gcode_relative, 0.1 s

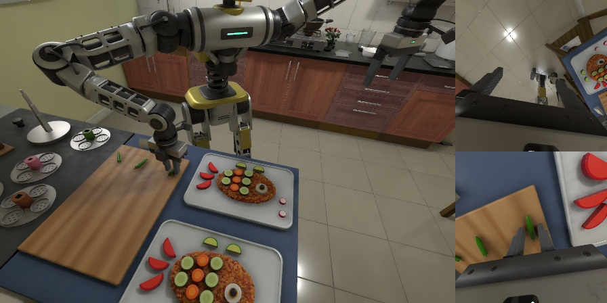R 282 -307 830, 0 0 -100, 74 67 0, 26. L 439 321 1122, 0 0 -100, 0 -100 0, 110. Base. Camera 776 -356 1357, -65 34 -68, 42 90 5

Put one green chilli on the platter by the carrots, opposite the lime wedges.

T1 G91 G1 X-0.2 Y0.0 Z-0.8
